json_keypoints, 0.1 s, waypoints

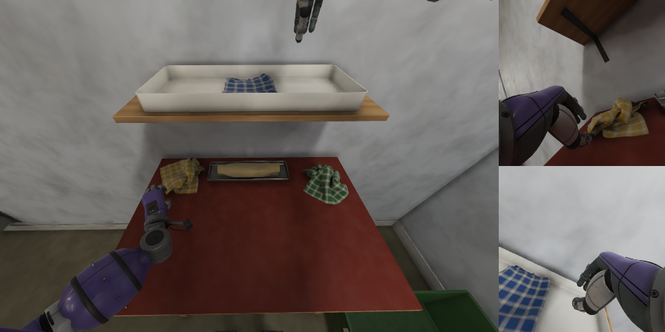R 592 -117 525, 29 0 -96, 94 -15 29, 22, tips 15 28 124, 21 65 125, 4 65 125, -13 66 122. L 460 313 57, 68 20 -71, -58 -44 -68, 27, tips 15 -26 125, 21 -68 125, 4 -68 126, -12 -69 122. Base. Head 0 46. Camera 104 0 581, 70 0 -72, 0 -100 0
{"right": {"points": [556.8, -116.2, 639.9, 572.1, -113.3, 519.1, 611.9, -119.7, 531.3], "thumb": [15.3, 28.1, 124.3], "index": [20.8, 65.3, 125.2], "middle": [3.7, 65.2, 125.0], "ring": [-12.7, 65.8, 121.7]}, "left": {"points": [378.0, 289.0, 142.2, 445.9, 302.4, 41.4, 473.2, 323.1, 73.4], "thumb": [15.1, -26.0, 124.6], "index": [20.7, -67.5, 125.4], "middle": [3.8, -68.0, 125.7], "ring": [-12.1, -68.9, 121.8]}, "base": [0.0, 0.0, 0.000], "head": [-0.001, 0.799]}

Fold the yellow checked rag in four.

{"right": {"points": [555.5, -115.6, 638.8, 572.4, -112.8, 518.1, 612.6, -119.3, 531.2], "thumb": [15.5, 27.5, 124.8], "index": [20.6, 65.7, 125.4], "ring": [-12.7, 65.9, 122.1]}, "left": {"points": [391.7, 282.2, 124.8, 461.6, 298.0, 25.7, 486.5, 321.2, 58.1], "thumb": [14.6, -25.5, 124.9], "index": [20.6, -67.7, 125.4], "middle": [3.8, -67.9, 125.8], "ring": [-12.1, -68.8, 121.8]}, "base": [-0.7, 0.0, 0.000], "head": [-0.001, 0.788]}
